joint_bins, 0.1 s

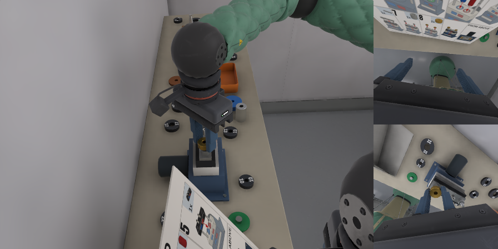R joints 105 32 -86 100 -75 99 -163, 743 -51 165, -1 0 -100, 79 -61 0, 27. L joints 120 60 -89 125 -62 103 -112, 553 264 233, 0 0 -100, 0 -100 0, 110. Torso joints 467. Camera 666 402 633, 18 -72 -67, -98 -17 -8

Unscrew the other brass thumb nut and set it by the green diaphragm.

129 128 129 128 129 128 132 0 128 128 128 128 128 128 128 255 128
